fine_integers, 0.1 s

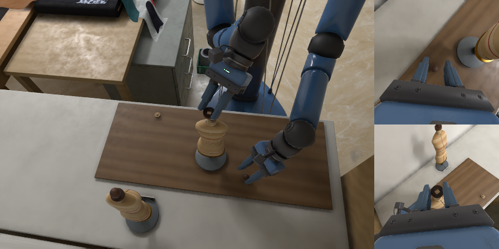R 564 -160 326, 62 -39 -68, -54 -84 0, 31. L 631 -32 72, 29 -50 -82, -87 -50 0, 39. Base. Camera 911 -126 891, -46 -13 -88, -15 99 -6
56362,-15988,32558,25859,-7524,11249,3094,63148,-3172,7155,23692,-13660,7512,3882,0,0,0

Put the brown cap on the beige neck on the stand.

56229,-15223,32016,25988,-7261,11410,2315,63172,-3196,7133,23694,-13660,7510,3882,17,3,1
